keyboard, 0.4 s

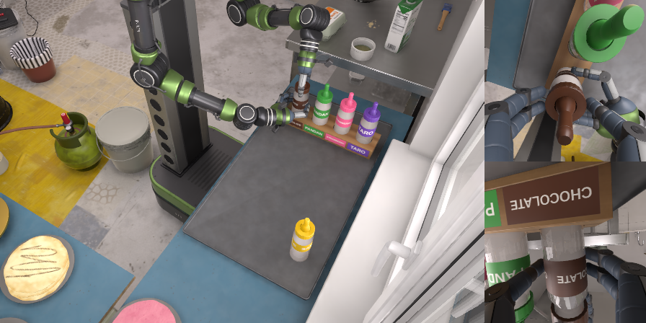R 200 1039 1065, 65 21 73, -75 0 66, 48, tips 0 -33 145, 12 32 146, -12 32 146. L 204 967 1070, -1 100 1, -25 1 -97, 53, tips 0 36 145, 12 -34 146, -12 -34 146. Base. Camera 1137, -1 79 61, 100 1 0

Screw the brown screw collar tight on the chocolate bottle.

R> x15 L> q22 x9 thumb 0 -5 1 index 0 4 1 middle 0 4 1
